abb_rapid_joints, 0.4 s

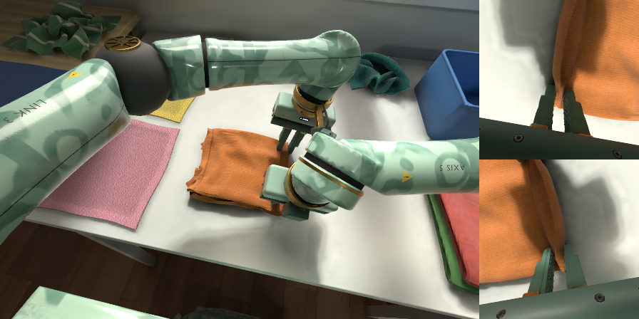R joints 91 25 -93 129 -154 104 73, 406 -31 21, 21 15 -97, 0 -99 -16, 15. L joints 97 -3 -91 65 124 -119 -71, 537 -26 20, -11 17 -98, 1 99 17, 14. Torso joints 171. Base. Head 12 57. Camera 214 13 448, 53 11 -84, 20 -98 0
T_ROB_R: MoveAbsJ [90.8,25.3,-93.2,129.3,-154.1,103.8,72.7], vmax, fine, tool0;
T_ROB_R: g_MoveTo 15.2;
T_ROB_L: MoveAbsJ [97.1,-3.0,-91.2,65.4,123.9,-118.9,-70.6], vmax, fine, tool0;
T_ROB_L: g_MoveTo 13.9;
Set_torso [170.8];
Set_base [0.0,0.0,0.0];
Set_head [11.6,57.4];

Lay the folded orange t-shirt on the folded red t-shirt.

T_ROB_R: MoveAbsJ [90.7,24.0,-93.2,128.2,-154.0,103.9,72.8], vmax, fine, tool0;
T_ROB_R: g_MoveTo 4.1;
T_ROB_L: MoveAbsJ [97.0,-1.6,-91.1,66.9,123.8,-118.8,-70.6], vmax, fine, tool0;
T_ROB_L: g_MoveTo 4.5;
Set_base [0.0,0.1,0.0];
